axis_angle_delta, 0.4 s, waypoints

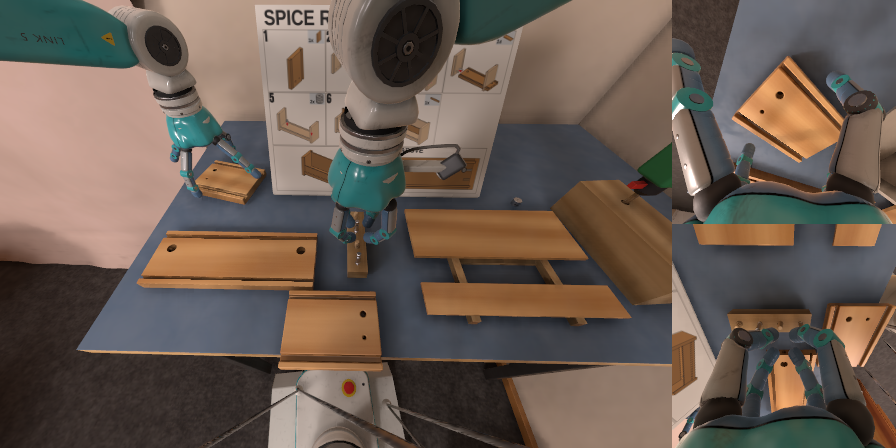R 338 -56 77, -1 0 -100, -63 78 1, 20, tips 0 -17 123, 17 0 123, 0 17 123, -17 0 123. L 546 207 30, 0 0 -100, 93 -36 0, 114, tips 0 63 123, 96 0 108, 0 -64 123, -96 0 108. Base. Head -5 52. Camera 151 -7 330, 61 -5 -79, -9 -100 0

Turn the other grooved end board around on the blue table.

right position: 0.0 0.0 0.0; gripper: 2.1; thumb: 0.0 0.0 0.0; index: 0.1 0.0 0.0; middle: 0.0 0.1 0.0; ring: 0.0 0.0 0.0
left position: 0.0 0.0 -1.7; rotation: -0.16 -0.11 -0.98 0.1; gripper: 11.4; thumb: 0.0 0.0 0.0; index: 0.1 0.0 0.0; middle: 0.0 0.0 0.0; ring: -0.1 0.0 0.0
head: -0.1 0.1
